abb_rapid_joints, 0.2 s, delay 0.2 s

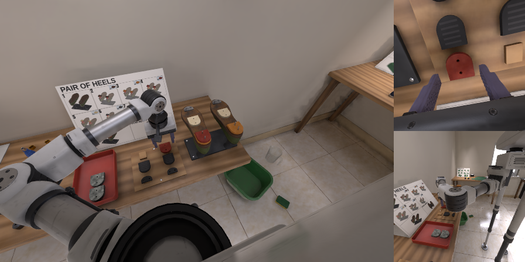R joints -55 88 91 119 93 90 116, 664 -33 62, 0 1 -100, 0 100 1, 64. Torso joints 601. Base. Camera 242 -27 608, 60 -23 -76, -35 -94 0
MoveAbsJ [-54.9,87.7,91.1,119.0,92.6,90.5,115.9], vmax, fine, tool0;
g_MoveTo 63.9;
Set_torso [600.5];
Set_base [0.0,0.0,0.0];

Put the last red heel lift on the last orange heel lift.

MoveAbsJ [-54.8,85.8,94.6,118.2,95.9,88.2,116.3], vmax, fine, tool0;
